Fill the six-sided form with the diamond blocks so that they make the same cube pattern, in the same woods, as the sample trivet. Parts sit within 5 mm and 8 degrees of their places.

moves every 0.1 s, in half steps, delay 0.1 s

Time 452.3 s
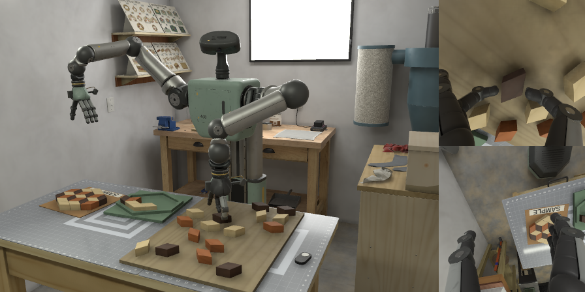C514 R337575710500600500581500442126t500425645i523574647m500574647r477574647e393495763 L498646583500600500522500402039t500529629i523398630m500472631r477398629e563540591

Lt500497500m500505500
Lm500505500
Lt500501500m500502499
Lt500499499i500504503m500504498r500504504
Li500506505r500506505
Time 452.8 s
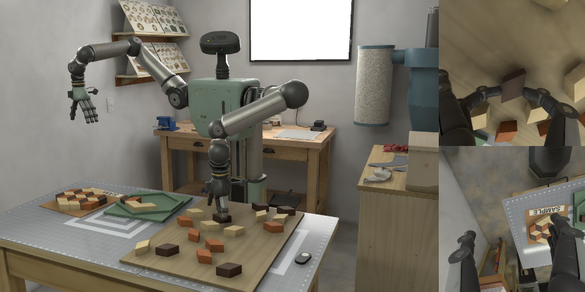C514 R337575711500600500581500442126t500425645i523574647m500574647r477574647e393495763 L498646583500600500522500402032t500526629i523398630m500477631r477398629e563540591

Lt500497498i500506505m500505498r500506505
Lt500497499i500506505r500506505
Li500506505m500504499r500506505
L502496502i500507505r500506505
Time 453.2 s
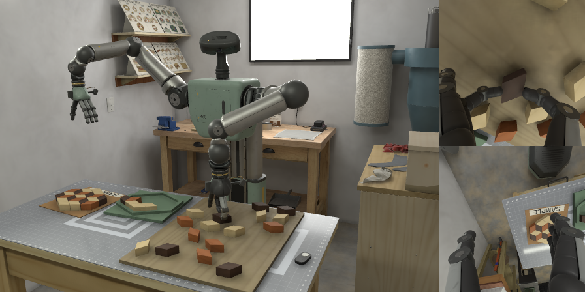C514 R337575711500600500581500442126t500425645i523574647m500574647r477574647e393495763 L498646583500600500522500402030t500526628i523405636m500478630r477404635e563540591

L502490502i500504503r500502502
L502474502t500497499i500501500m500505499
L500460502i500501500
L495454505500506502500
